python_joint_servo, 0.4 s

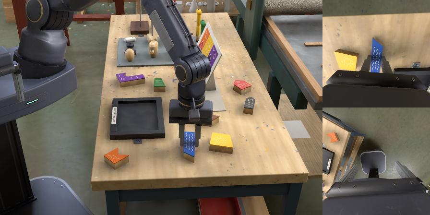R joints -27 20 1 112 -21 60 41, 367 -85 228, 0 0 -100, 0 -100 0, 110. L joints 16 51 -1 78 -25 47 -42, 543 347 28, 0 0 -100, -66 -75 0, 29. Torso joints 540. Base. Camera 1234 -276 743, -67 51 -55, 61 79 0
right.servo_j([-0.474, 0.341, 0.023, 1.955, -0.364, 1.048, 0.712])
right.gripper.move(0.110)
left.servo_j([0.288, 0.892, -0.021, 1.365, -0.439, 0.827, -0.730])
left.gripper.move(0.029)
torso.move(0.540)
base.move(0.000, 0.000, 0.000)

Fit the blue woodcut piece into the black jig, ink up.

left.servo_j([0.285, 0.880, -0.019, 1.368, -0.436, 0.837, -0.731])
left.gripper.move(0.020)
